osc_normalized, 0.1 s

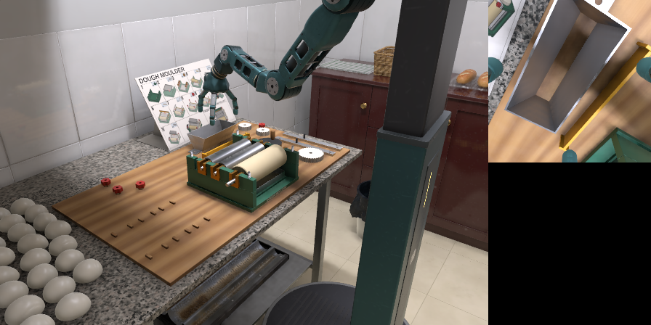R 617 -136 138, 6 0 -100, -100 1 -6, 139, tips 0 -78 152, 68 39 152, -68 39 153. Base. Camera -318 969 644, 53 -72 -44, -81 -58 -1

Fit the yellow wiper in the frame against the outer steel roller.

[-0.079, 0.014, 0.002, 0.007, 0.018, 0.000, -0.62, 0.000, 0.033, 0.000, -0.026, -0.019, 0.000, 0.031, -0.019, 0.000, 0.000, 0.000, 0.000]
